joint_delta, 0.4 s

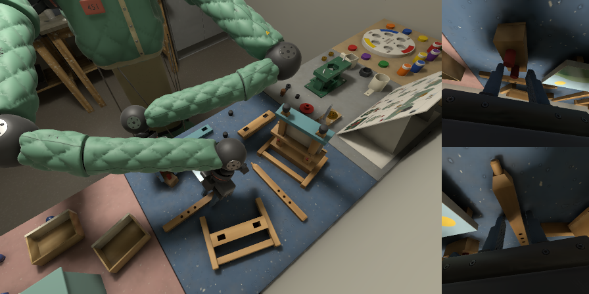R joints 79 7 -102 81 -111 99 -27, 783 97 17, 10 -43 -90, 97 24 -1, 36. L joints 69 29 -96 120 -150 96 -76, 663 -4 48, 59 12 -80, -19 98 0, 38. Torso joints 720. Camera 1037 70 691, -52 17 -83, 38 92 -4

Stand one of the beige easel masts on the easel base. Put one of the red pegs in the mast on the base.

R500499500498500500499464 L500500500500500500500462
